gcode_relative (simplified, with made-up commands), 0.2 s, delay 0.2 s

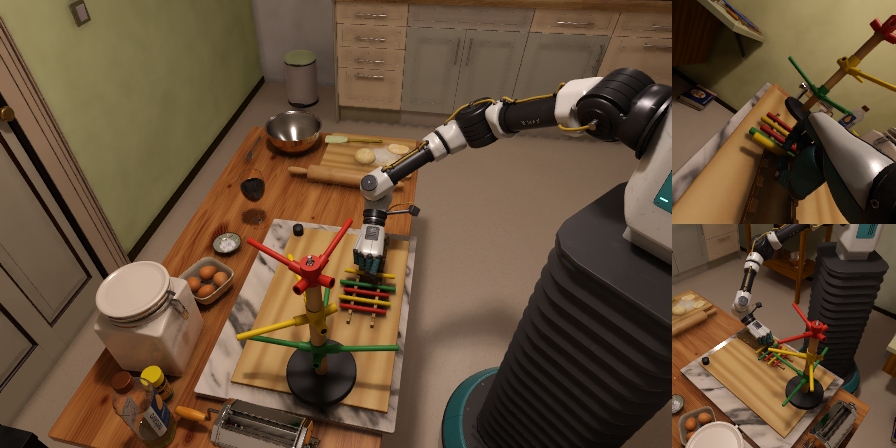R 307 -468 803, 25 23 -94, 69 64 34, 0, tips 18 35 106, 18 57 108, 7 44 63, -10 42 57, -22 41 51. Base. Camera 802 108 1712, -40 -61 -69, -82 58 -3

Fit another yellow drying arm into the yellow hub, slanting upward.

G91 G1 X8.7 Y17.2 Z32.1 A2.7 B-0.1 C3.4 S0.0
M100 (thumb) 0.0 0.0 1.0
